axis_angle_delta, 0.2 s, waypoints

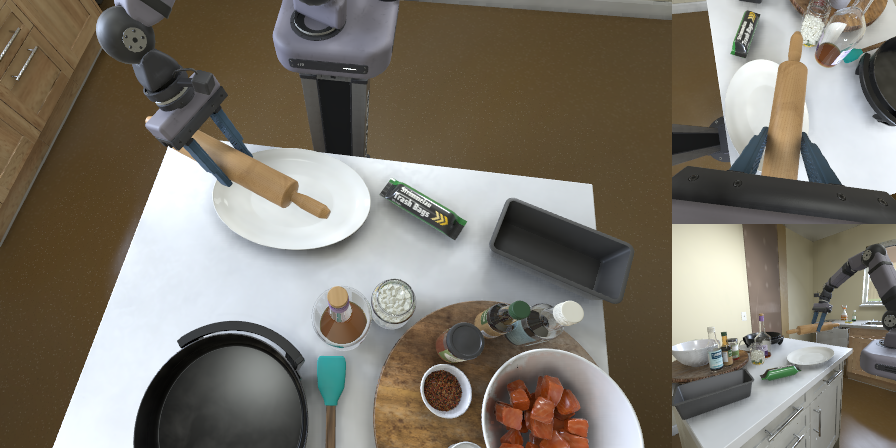R 481 -82 170, 15 33 -93, 93 -36 3, 55. Camera 823 201 807, -37 -11 -92, -16 99 -5

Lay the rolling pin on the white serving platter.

position: -1.5 4.1 -1.6; rotation: 0.02 0.06 1.00 9.6; gripper: 4.5
